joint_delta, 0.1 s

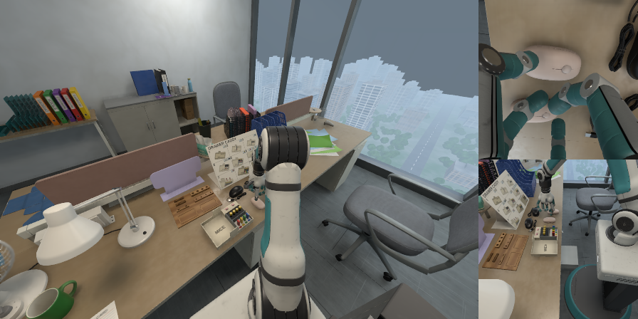R joints 32 27 107 0 46 7, 497 -271 850, 0 0 -100, 78 -63 0, 82, tips 0 -45 147, -2 1 128, 30 41 147, -30 41 147, -18 -6 145. Torso joints 589. Base. Camera 16 140 1550, 68 -42 -60, -52 -85 0

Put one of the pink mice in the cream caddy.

R553526457500512602501t500500500i492503491m501500500r500500500l511504494 B500500500
